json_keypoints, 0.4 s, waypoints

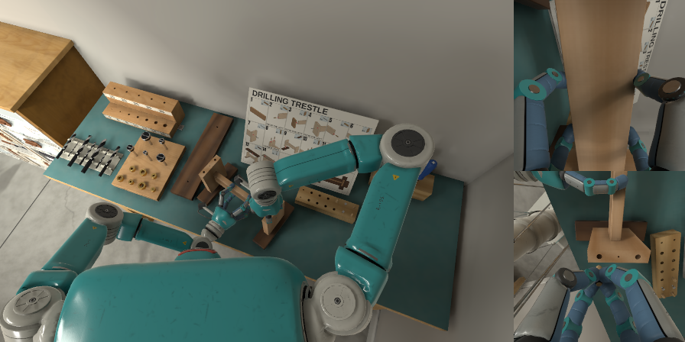R 292 -154 216, -1 -1 -100, 9 -100 0, 1, tips 0 -7 122, 6 0 122, 0 8 123, -8 0 123. L 397 -68 89, 78 -62 -2, 45 54 71, 78, tips 0 48 123, 44 0 123, 0 -43 122, -49 0 122. Base. Camera 28 -166 1025, 44 4 -90, -4 -100 -7
{"right": {"points": [293.4, -153.2, 335.8, 291.0, -143.3, 215.7, 293.0, -164.4, 215.8], "thumb": [0.0, -6.8, 122.5], "index": [6.3, 0.0, 122.3], "middle": [0.0, 7.8, 123.1], "ring": [-8.4, 0.0, 123.1]}, "left": {"points": [302.8, 7.0, 90.9, 418.5, -41.4, 123.6, 374.7, -94.2, 53.6], "thumb": [0.0, 48.1, 122.5], "index": [44.2, 0.0, 122.6], "middle": [0.0, -43.3, 122.4], "ring": [-49.3, 0.0, 122.0]}, "base": [0.0, 0.0, 0.000]}

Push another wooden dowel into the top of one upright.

{"right": {"points": [293.7, -152.9, 327.7, 291.4, -143.6, 207.7, 293.3, -163.5, 207.7], "thumb": [-1.0, 13.3, 108.4], "index": [-19.7, 1.0, 101.3], "middle": [-3.0, -23.2, 98.1], "ring": [23.6, 1.0, 97.1]}, "left": {"points": [302.7, 6.8, 91.3, 414.9, -45.6, 118.8, 378.3, -90.0, 59.7], "thumb": [0.0, 4.0, 107.4], "index": [-15.7, -4.0, 86.6], "middle": [8.0, 13.7, 83.4], "ring": [4.7, -3.0, 96.0]}, "base": [0.0, 0.0, -0.001]}
